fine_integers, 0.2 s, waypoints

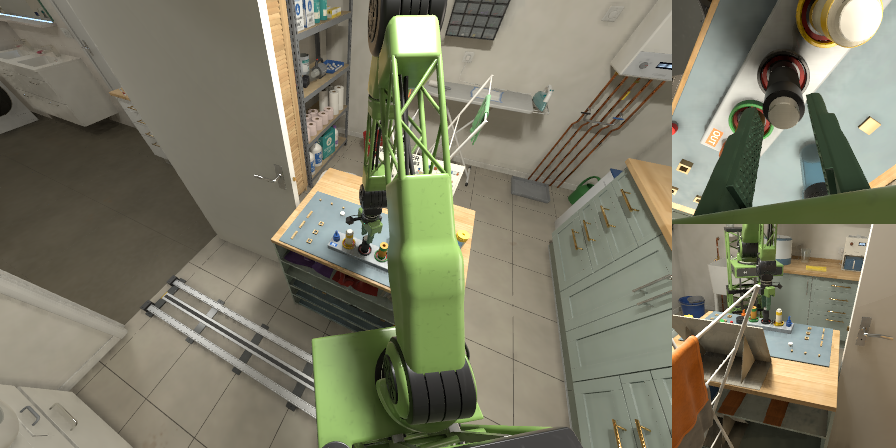R 579 -25 969, 0 0 -100, 97 26 0, 37. Base. Head -8 50. Camera 17 184 1759, 64 -9 -77, -14 -99 0
57921,-2490,96898,19119,24926,2,3724,0,0,0,-1387,8714

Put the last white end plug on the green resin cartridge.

59292,-2159,99169,19005,25002,11,3723,-5,-13,1,-1365,8718
